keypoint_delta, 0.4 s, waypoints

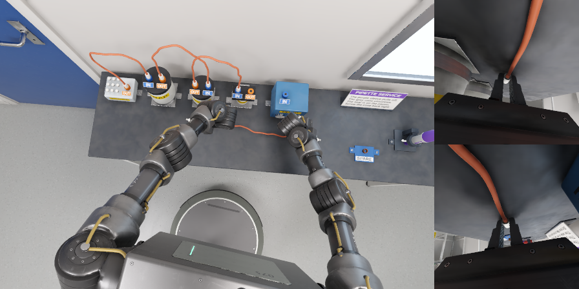R 398 1169 223, 64 76 -10, 15 0 99, 13. L -101 1169 301, -64 75 15, -23 0 -97, 13. Base. Camera 1186, 0 99 17, 100 0 0

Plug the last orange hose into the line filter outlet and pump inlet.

R491451486504503548501495521 L503449485517506545510498519 B500500500
